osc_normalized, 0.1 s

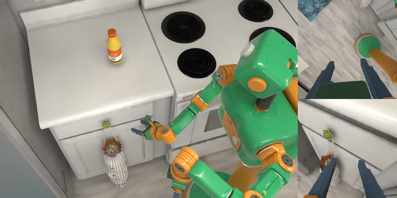R 400 -279 99, 39 -66 -64, -87 -50 -1, 48. L 371 138 421, 0 -1 -100, -58 -81 1, 57. Camera 547 430 1450, -15 -52 -84, -96 29 -1

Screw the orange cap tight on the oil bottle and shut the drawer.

done
